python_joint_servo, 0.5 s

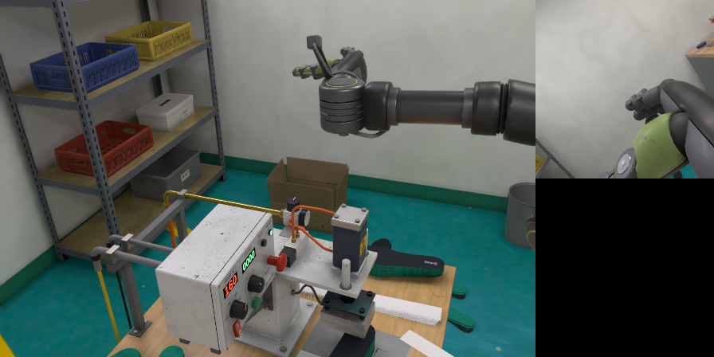R joints 161 -18 -44 92 119 74 -6, 328 -496 1381, 18 -97 -14, -98 -19 8, 83, tips 16 -2 113, 25 100 110, 7 102 114, -11 102 110, -29 98 91. Torso joints 785. Camera 725 299 1639, -29 -83 -48, -93 36 -6
arm.servo_j([2.808, -0.318, -0.776, 1.613, 2.074, 1.287, -0.099])
arm.gripper.move(0.083)
arm.move_thumb(0.016, -0.002, 0.113)
arm.move_index(0.025, 0.100, 0.110)
arm.move_middle(0.007, 0.102, 0.114)
arm.move_ring(-0.011, 0.102, 0.110)
arm.move_little(-0.029, 0.098, 0.091)
torso.move(0.785)

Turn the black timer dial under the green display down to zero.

arm.servo_j([2.790, -0.078, -0.472, 1.580, 1.903, 1.407, 0.110])
